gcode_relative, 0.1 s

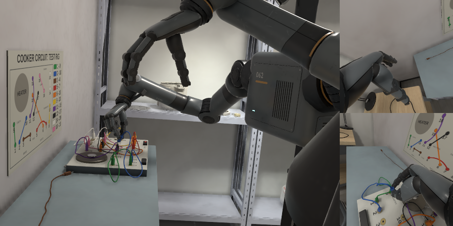R 458 -464 138, -14 38 -91, 92 39 3, 0, tips 17 36 123, 24 57 125, 6 45 63, -14 43 56. L 547 183 416, 0 0 -100, -100 0 0, 96, tips 17 13 122, 29 -106 123, 6 -107 125, -18 -107 121. Base. Camera 769 811 468, -37 -91 -17, -93 36 8

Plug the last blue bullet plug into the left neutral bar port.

T1 G91 G1 X-2.3 Y-14.9 Z-6.7 A1.2 B2.3 C-5.2 S0.1
